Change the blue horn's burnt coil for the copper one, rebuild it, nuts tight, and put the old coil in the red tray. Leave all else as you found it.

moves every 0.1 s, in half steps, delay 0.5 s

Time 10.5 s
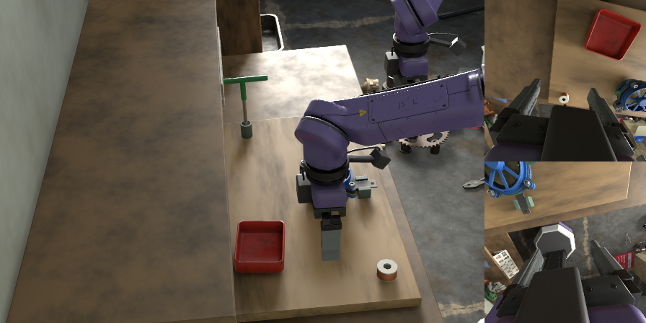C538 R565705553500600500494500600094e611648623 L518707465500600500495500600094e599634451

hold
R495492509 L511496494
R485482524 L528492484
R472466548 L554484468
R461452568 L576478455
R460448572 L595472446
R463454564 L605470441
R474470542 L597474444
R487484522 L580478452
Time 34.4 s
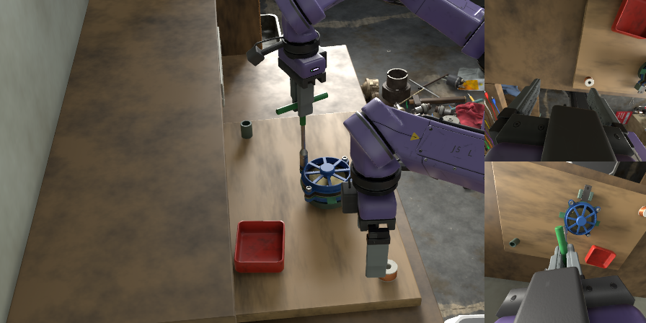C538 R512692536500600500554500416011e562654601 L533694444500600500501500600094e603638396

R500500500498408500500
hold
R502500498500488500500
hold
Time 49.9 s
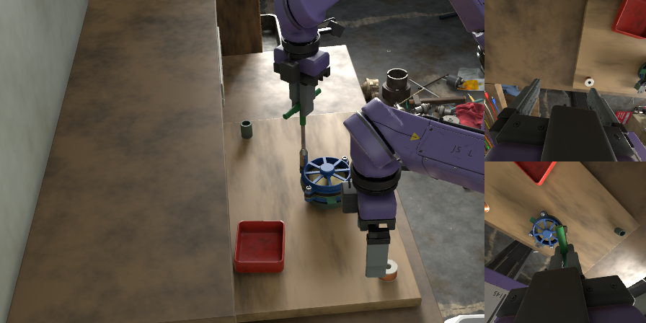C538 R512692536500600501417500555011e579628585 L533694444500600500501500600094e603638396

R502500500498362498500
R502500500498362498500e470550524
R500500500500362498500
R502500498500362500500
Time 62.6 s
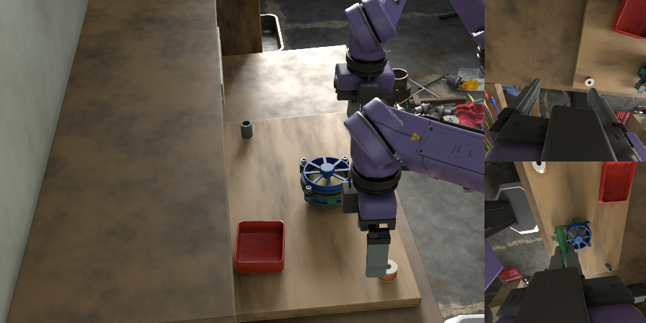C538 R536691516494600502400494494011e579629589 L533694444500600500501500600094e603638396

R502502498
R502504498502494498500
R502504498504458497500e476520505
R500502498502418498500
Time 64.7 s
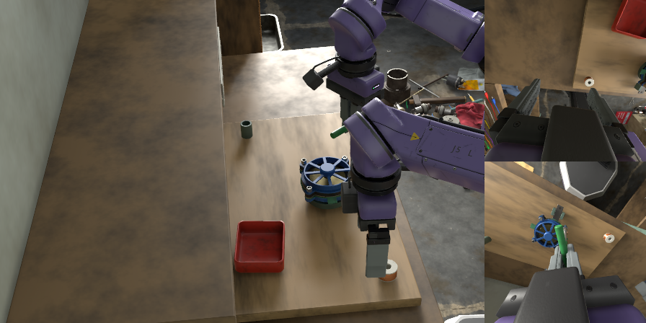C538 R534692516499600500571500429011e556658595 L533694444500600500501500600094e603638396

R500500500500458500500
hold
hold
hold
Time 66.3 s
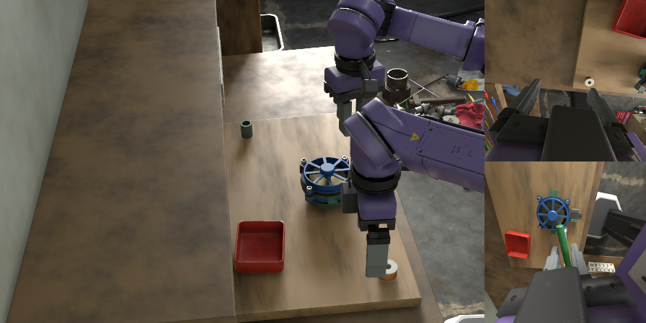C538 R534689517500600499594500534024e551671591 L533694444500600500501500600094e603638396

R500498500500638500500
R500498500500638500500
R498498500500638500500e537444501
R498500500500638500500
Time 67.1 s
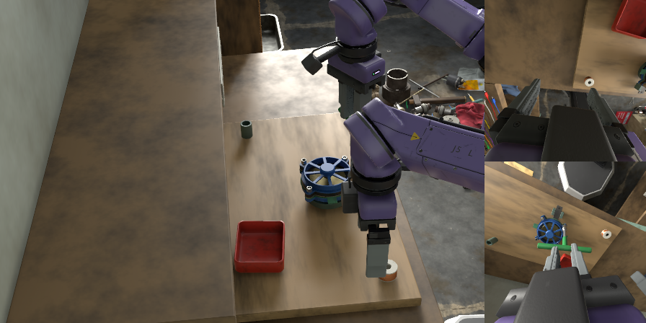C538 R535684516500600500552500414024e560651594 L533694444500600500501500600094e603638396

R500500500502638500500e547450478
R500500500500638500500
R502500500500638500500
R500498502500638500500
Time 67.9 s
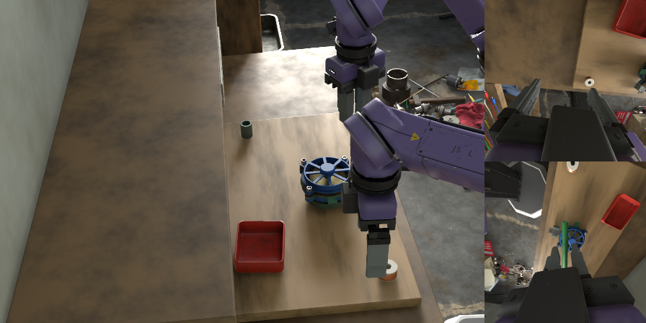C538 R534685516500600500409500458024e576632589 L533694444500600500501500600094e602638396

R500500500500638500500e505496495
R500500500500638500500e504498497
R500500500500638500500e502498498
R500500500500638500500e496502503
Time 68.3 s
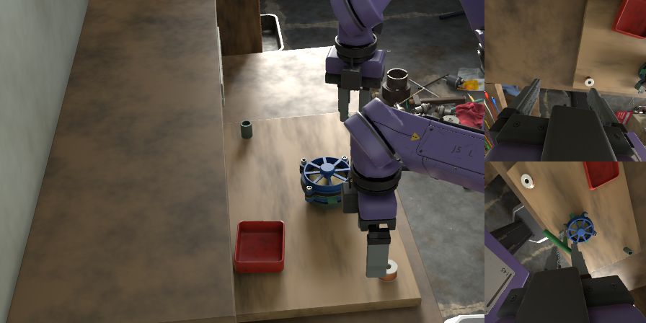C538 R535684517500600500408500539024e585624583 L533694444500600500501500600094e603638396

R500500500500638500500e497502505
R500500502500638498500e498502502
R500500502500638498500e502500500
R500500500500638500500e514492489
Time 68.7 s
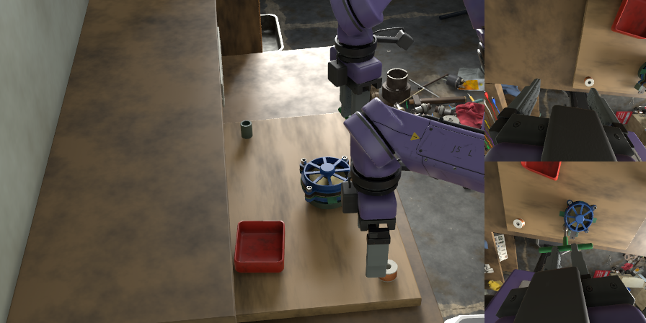C538 R535684516500600500458500591024e587622581 L533694444500600500501500600094e603638396

R500504500500630500500
R500528500500592500500e522486475
R502552500500548500500e506496487
R500550500
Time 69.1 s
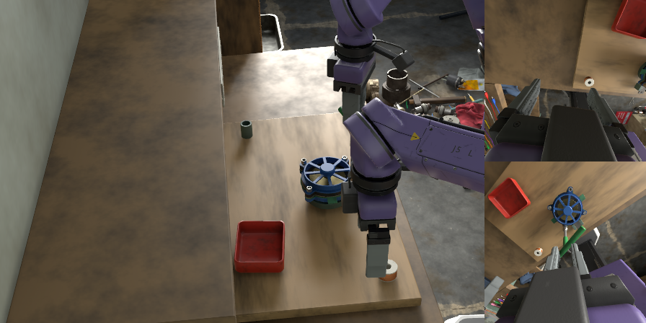C538 R534684517500600500548500588024e587623581 L533694444500600500501500600094e603638396

hold
hold
hold
hold
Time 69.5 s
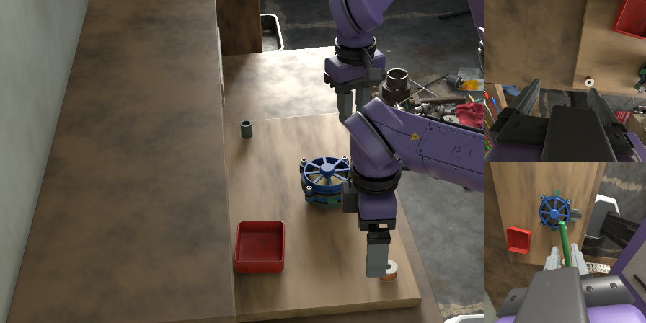C538 R535687517500600499593500536024e591620578 L534694444500600500501500600094e603638396

R500500500500500500476
R500500500
hold
hold
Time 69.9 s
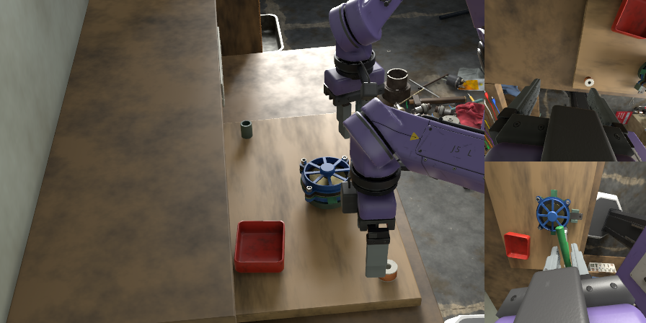C538 R534692517500600500594500534024e590621578 L533694444500600500501500600094e603638396

hold
hold
R500500500500492500500
R500500500500452500500
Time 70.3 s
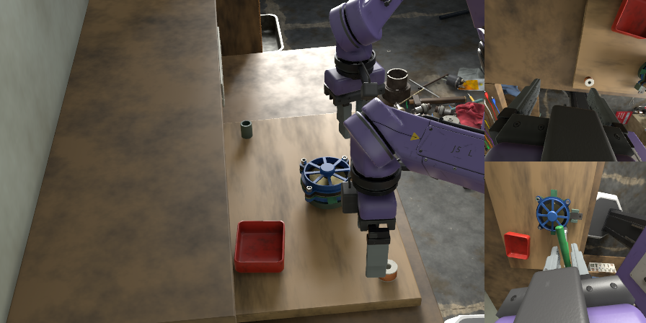C538 R534692517500600500594500534024e590621578 L533694444500600500501500600094e603638396

R500500500500408500500e462524536
R500500500500376500500
R500500502498364498500e443542550
R500500502498362498500
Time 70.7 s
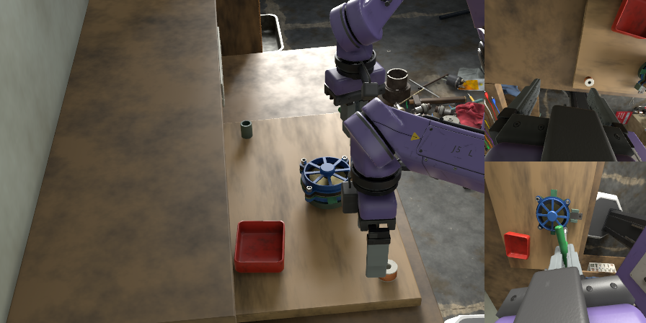C538 R535692516500600500594500534011e590621578 L533694444500600500501500600094e603638396

R500500502498362500500e443550542
R500500500500362500500
R500500500500362500500e447554529
R500500500500362500500
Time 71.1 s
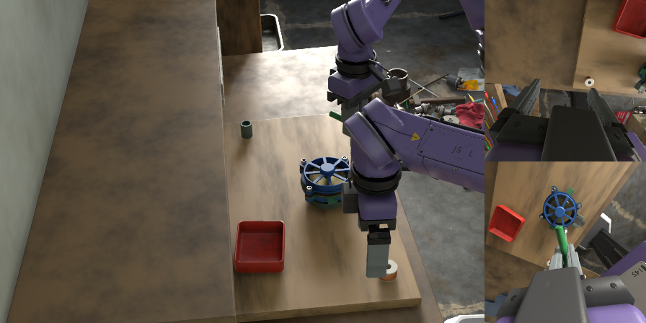C538 R535692516500600500563500577011e585624582 L533694444500600500501500600094e603638396

R500500500500364498500e451556522
R500500500500364500500
R500500500500362500500e456558515
R500500500500362500500
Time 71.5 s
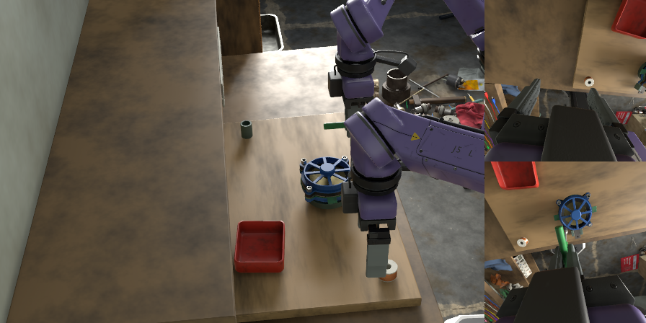C538 R535692517500600500485500599011e576632590 L533694444500600500501500600094e603638396

R500500500500362498500e461560508
R500500500500362498500
R500500500500362500500e464562501
R502500502498362500500
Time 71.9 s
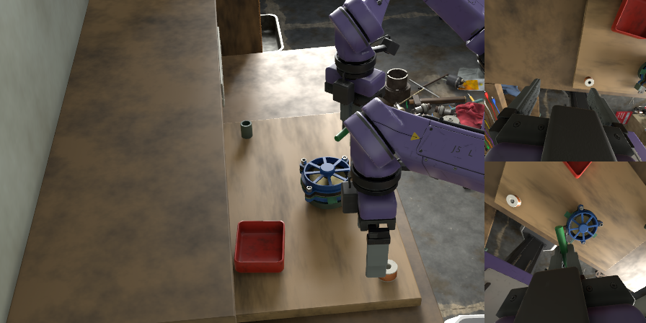C538 R535692517500600501417500555011e567641593 L533694444500600500501500600094e603638396

R502500502498362500500e467564496
R500500500500362500500
R500500500500362500500e471560485
R500500500500364500500e479546486
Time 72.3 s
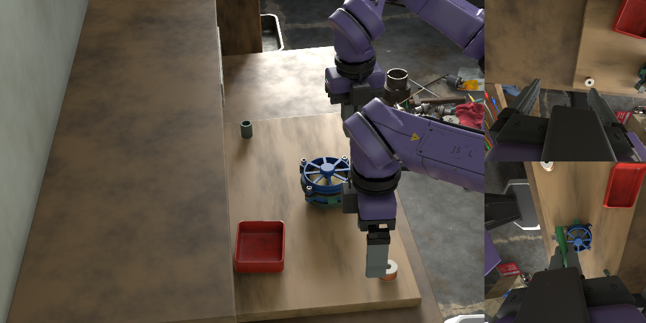C538 R534692516500600501403500474011e561651595 L533694444500600500501500600094e603638396

R500500500500364500500e489528494
R500500500500362500500e498508498
R500500500500362500500e500502500
R500500500500362500500e500500502
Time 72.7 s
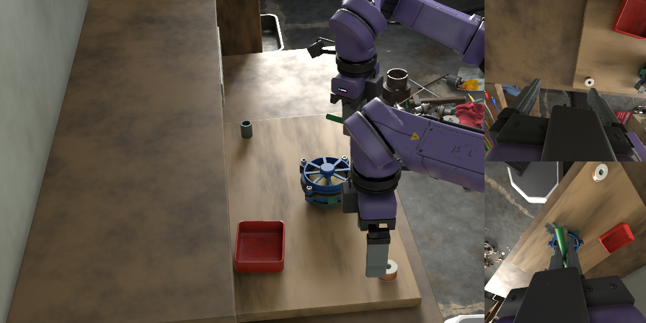C538 R534692517499600500455500411011e555662594 L533694444500600500501500600094e603638396

R500500500500362500500e500500500
R500500500500362500500e500500502
R502500500500362500500e500502500
R502500500500362500500
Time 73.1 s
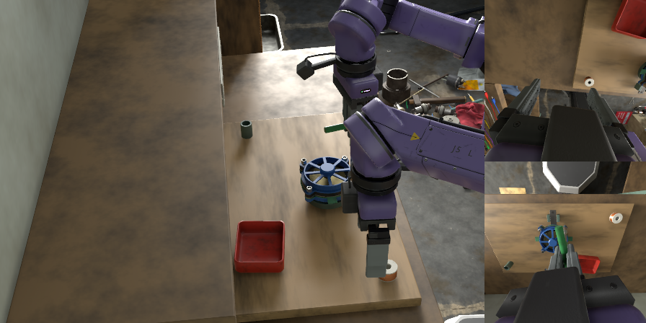C538 R534692517499600500535500406011e552667593 L533694444500600500501500600094e603638396

R500500500500368500500
R500500500500408498500
R500500500500454498500
hold
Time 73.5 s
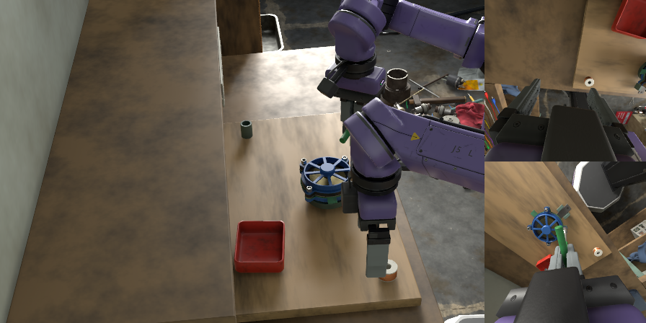C538 R534692517500600500593500463011e552667593 L533694444500600500501500600094e603638396

hold
R500500500500500500500
R500500500500500500513
hold
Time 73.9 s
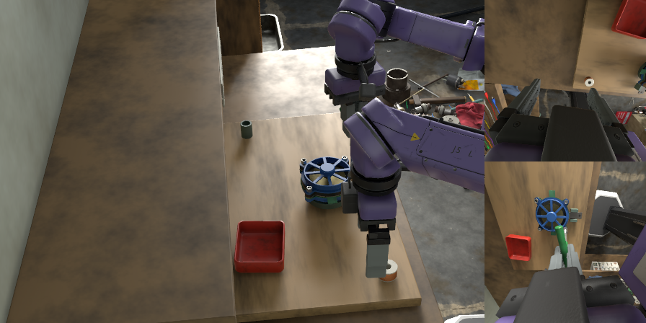C538 R534692516500600500595500532011e551671591 L533694444500600500501500600094e603638396

hold
hold
R500494500
R502470500
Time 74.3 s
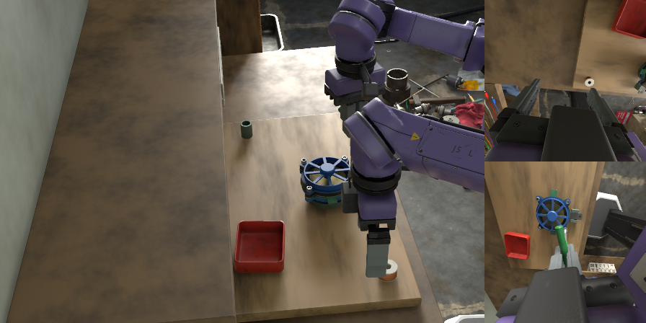C538 R534692516500600500594500534014e551672591 L533694444500600500501500600094e603638396

R502448500500508500500
R502450498500546500500
R502472498500590500500
R500492500500624500500e525446513
R498500502500636500500e527448515
R498500502500638500500
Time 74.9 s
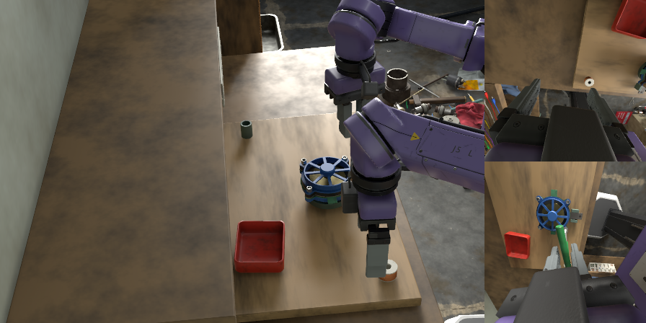C538 R534691516500600500594500534024e551671591 L533694444500600500501500600094e603638396

R500500500500638500500
R502498500500638500500e536442505
R500498500500638500500
R500498500500638500500
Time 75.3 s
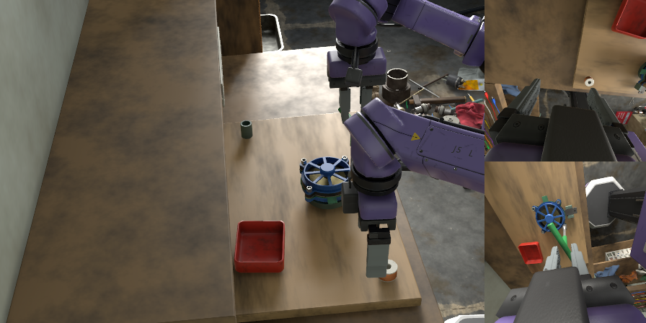C538 R535684516500600500600500492024e555660592 L533694444500600500501500600094e603638396

R500500500500638502500e542446494
R500500500500638502500
R500500500500636500500
R500498500500636500500
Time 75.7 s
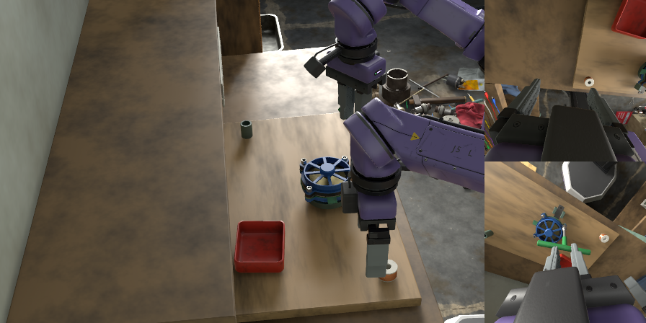C538 R535685516500600500560500420024e560650593 L533694444500600500501500600094e603638396

R500498500500638500500e547450478
R500498502500638500500
R500500500500638500500
R500500500500638500500
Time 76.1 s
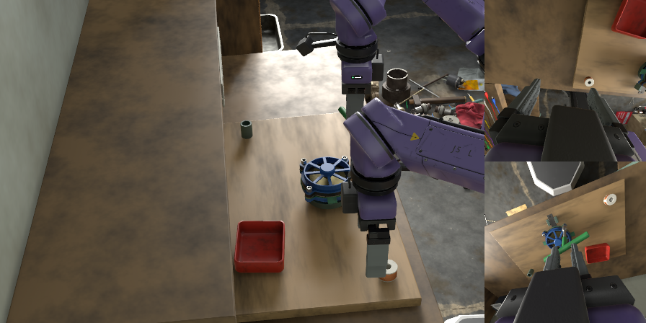C538 R535685516499600500481500402024e568641593 L533694444500600500501500600094e603638396

R500500500500638500500e551458461
R500498500500638500500e547466462
R500500500500636500500e531478473
R500500502500636500500e517488484
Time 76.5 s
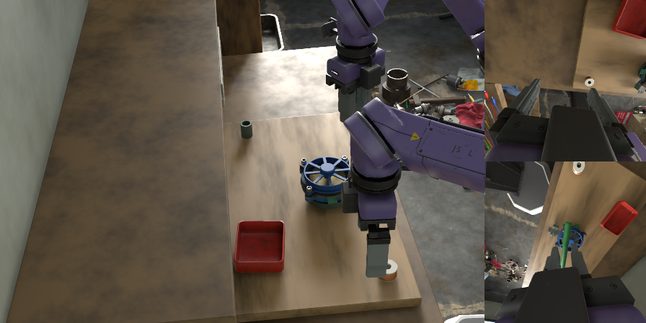C538 R535684516500600500414500448024e576631589 L533694444500600500501500600094e603638396

R500500500500638500500e500500500
R500500502500638500500e497502505
R500500500500638498500e496502503
R500500500500638498500e502500500
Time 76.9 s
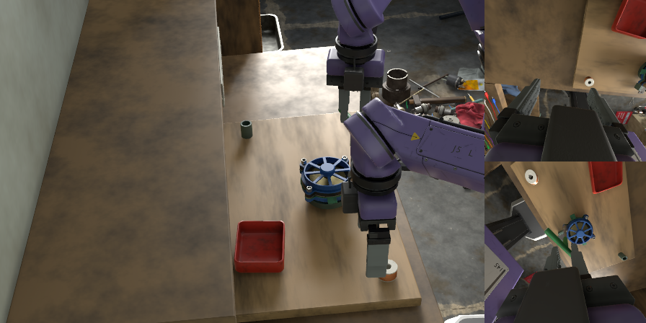C538 R535684516500600500404500529024e585624583 L533694444500600500501500600094e603638396

R502500500500638500500e504498497
R500500500500638500500e504498499
R500500500500638500500e504498499
R500500500500638500500e512492489
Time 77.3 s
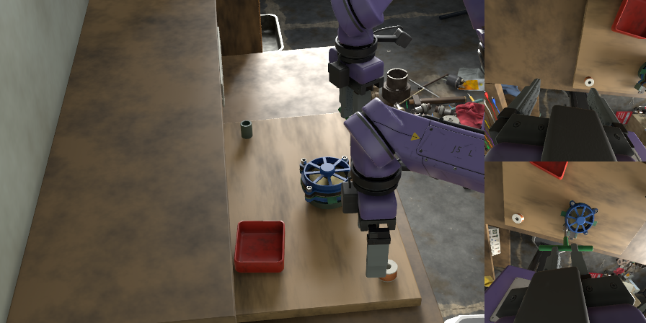C538 R535684516500600500457500590024e587623581 L533694444500600500501500600094e603638396

R500504500500630500500
R500528500500592500500
R500550500500548500500e507496484
R500548500e492504500
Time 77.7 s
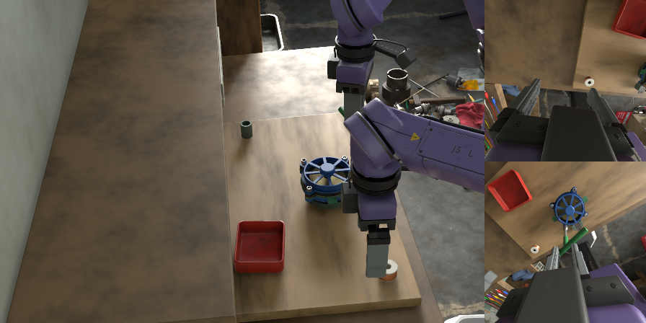C538 R535684516500600500538500592024e588622581 L533694444500600500501500600094e603638396

R500528502
hold
R502500500
hold
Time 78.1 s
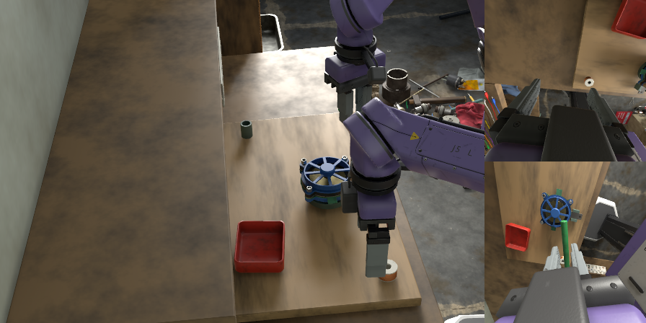C538 R535686516500600500592500540024e591620577 L533694444500600500501500600094e602638396

hold
hold
R500500502500500500476
R500500500
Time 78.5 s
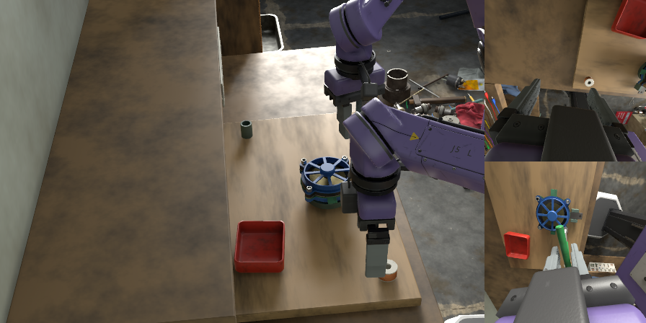C538 R535692516500600500594500534024e590621577 L533694444500600500501500600094e603638396

hold
R500500500
R500500500500474500500
R500500500500430500500
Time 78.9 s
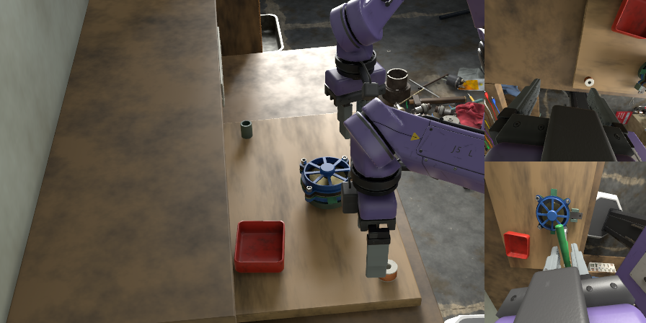C538 R535692516500600500594500534024e590621577 L533694444500600500501500600094e603638396

R500500500500388500500e454530544
R500500500500368500500
R498500502498364498500e443544550
R498500502498364498500
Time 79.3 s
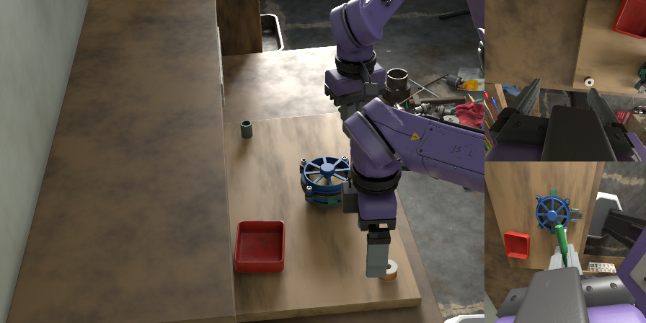C538 R535692516500600500594500534011e590621577 L533694444500600500501500600094e603638396

R500500500498362500500e445550542
R500500500498362500500
R500500498498362500500e449554531
R500500498498362500500
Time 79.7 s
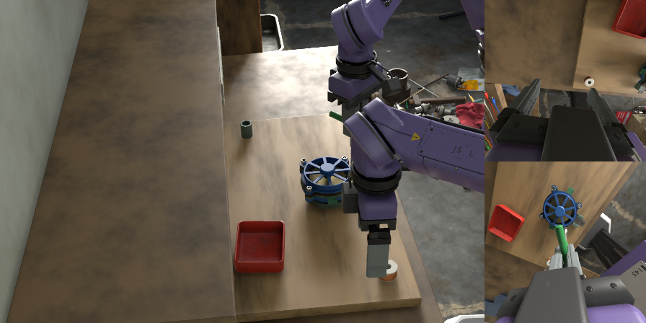C538 R535692516500600501563499578011e584625583 L533694444500600500501500600094e603638396

R500500498498362500500e453556522
R500500498498362500500
R500500498498362498500e456560517
R500500498498362498500
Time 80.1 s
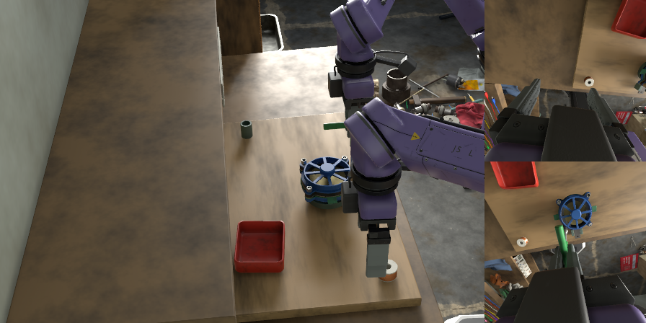C538 R535692516500600501485499599011e575633589 L533694444500600500501500600094e603638396

R500500498498362498500e459562510
R502500498498364498500
R502500500498362498500e464564503
R502500500498362498500
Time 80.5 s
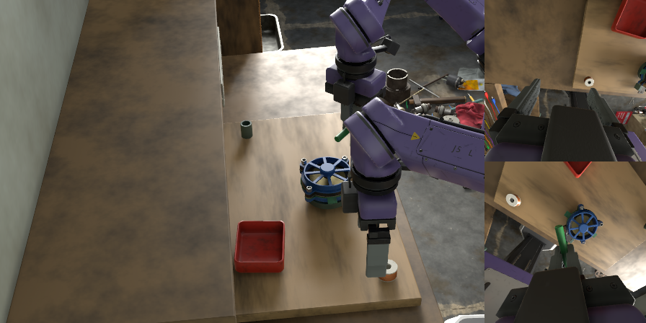C538 R535692516500600501416499555011e567642593 L533694444500600500501500600094e603638396

R502500500498362498500e469566496
R502500498498362498500
R502500498498362498500
R502500498498362498500e482542493
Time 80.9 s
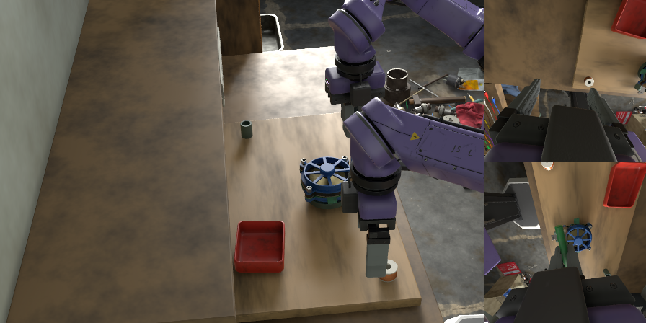C538 R534692516500600502403500474011e560651594 L533694444500600500501500600094e603638396

R502500500498362498500e489526496
R502500500498362498500e496512499
R502500500500362498500e498506498
R502500500500362498500e500502500
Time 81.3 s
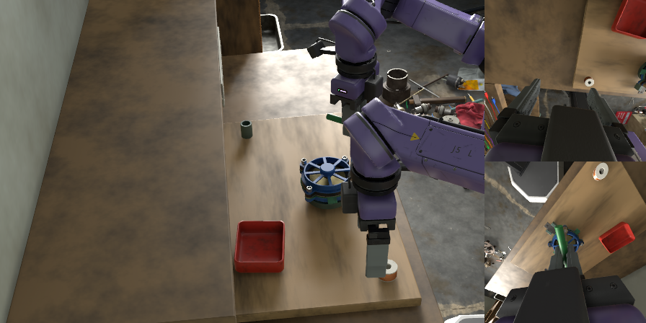C538 R534692516499600501454501411011e555662593 L533694444500600500501500600094e603638396

R502500500500362498500e500502500
R502500500500362498500e500500500
R502500500500362500500e498506498
R502500500500362500500
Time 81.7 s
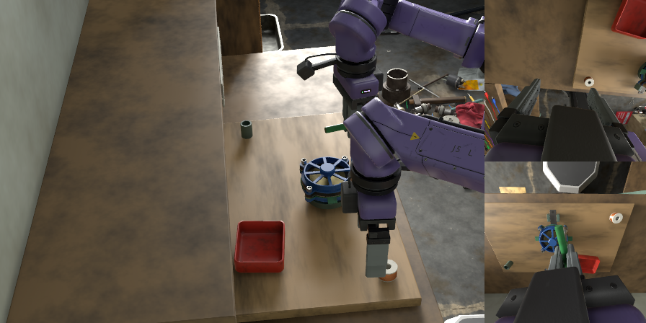C538 R534692516499600500536500407011e552667593 L533694444500600500501500600094e602638396

R502500500500388500500
R500500500500432498500
hold
R500500500500494500500
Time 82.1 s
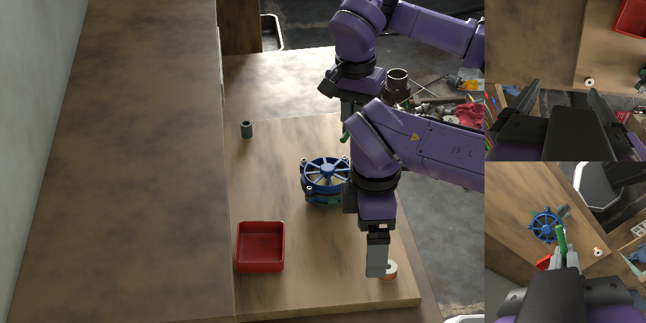C538 R534692516499600500593500464011e552668592 L533694444500600500501500600094e603638396

hold
R500500500500500500500
R500500500500500500513
hold
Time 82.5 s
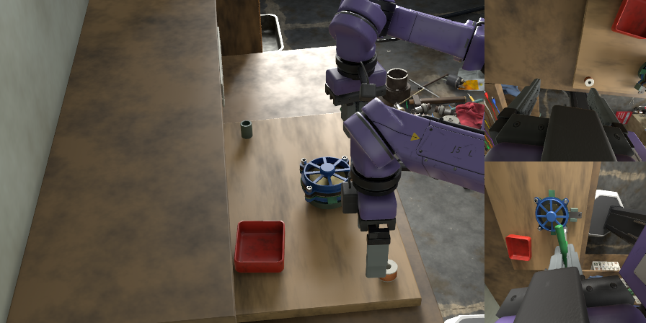C538 R535692516500600500595500532011e551671591 L533694444500600500501500600094e603638396

hold
hold
R500484500
R498458502
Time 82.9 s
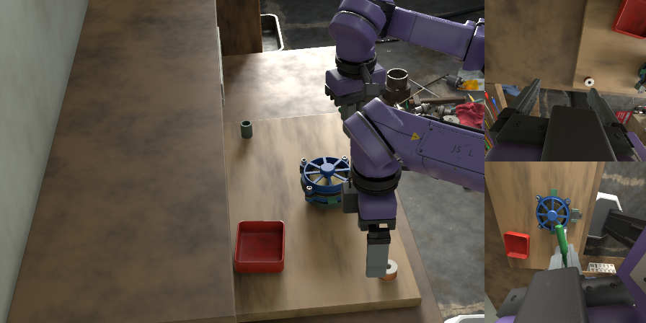C538 R535692516500600500594500534011e551672591 L533694444500600500501500600094e603638396

R498446502500526500500
R500460502500570500500
R500484500500612500500
R498498500500632500500e527448515
R498500500500638500500
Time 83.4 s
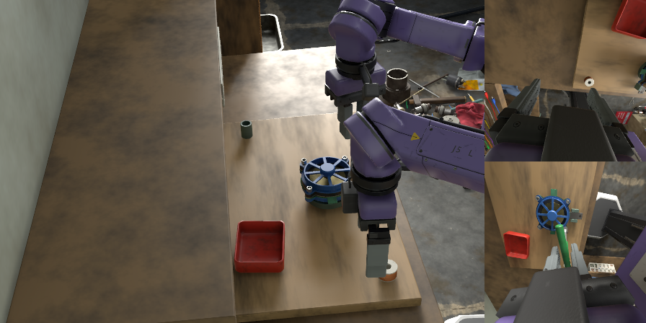C538 R535692516500600500594500534024e551671591 L533694444500600500501500600094e603638396

R500500500500638500500
R500498500500638500500e534444507
R500498500500636500500
R500498500500636500500
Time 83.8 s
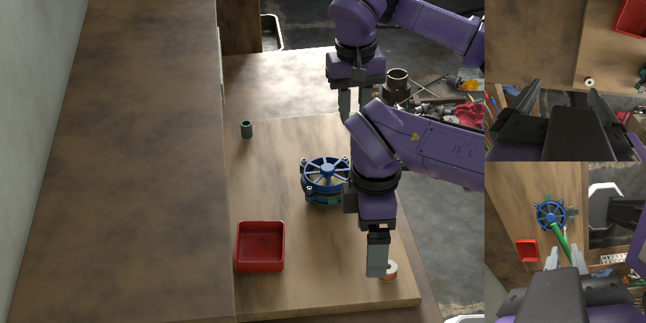C538 R535685516500600500600500502024e554661592 L533694444500600500501500600094e603638396

R500500502500638500500e540444496
R500500500500638502500
R502500500500638500500
R500498500500638500500e546448483
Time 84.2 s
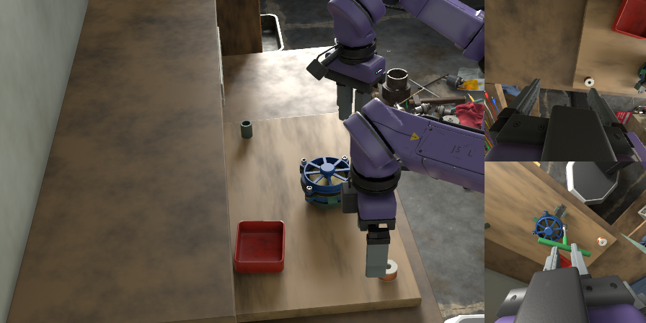C538 R534685516500600500568500427024e560651593 L533694444500600500501500600094e603638396

R500498500500638500500
R500498500502638500500
R500500500502636500500e549452472
R500500500500636500500
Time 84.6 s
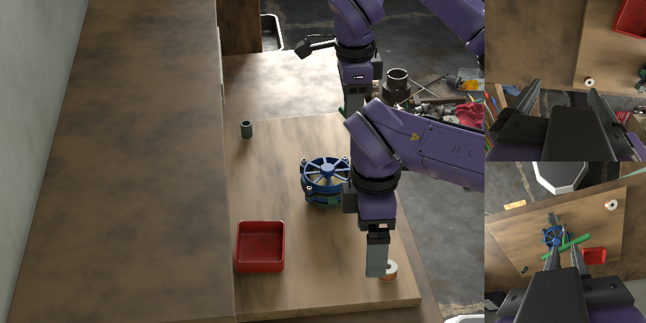C538 R534685516500600500491500400024e567642593 L533694444500600500501500600094e602638396

R500500500500638500500
R500500502500638500500e553460461
R500498502500638500500e540472467
R500498500500638500500e523486481
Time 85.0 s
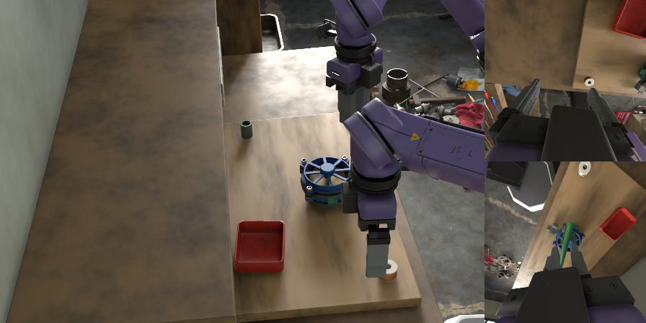C538 R534685516500600500420500440024e575632589 L533694444500600500501500600094e603638396

R500500500500638500500e511494492
R500500500500638500500e502498498
R500500502500638500500e498500502
R500500500500638500500e498502502
